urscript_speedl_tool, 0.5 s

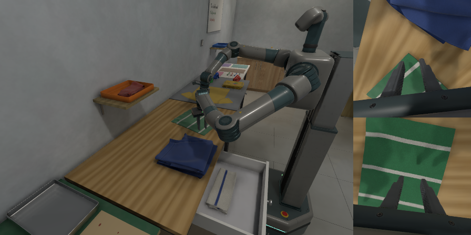R 183 628 1302, -11 99 3, 58 4 81, 41. L 173 658 1067, 9 98 17, -97 12 -20, 36. Base. Camera 1479, 0 48 88, 100 1 0

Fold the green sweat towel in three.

speedl(in_tool([-0.069, 0.047, -0.005, 0.02, 0.01, -0.66]), a=5) # right
rq_move(177) # right
speedl(in_tool([-0.006, -0.007, 0.002, -0.06, 0.03, 0.39]), a=5) # left
rq_move(183) # left
set_base([0.000, 0.000, 0.000])
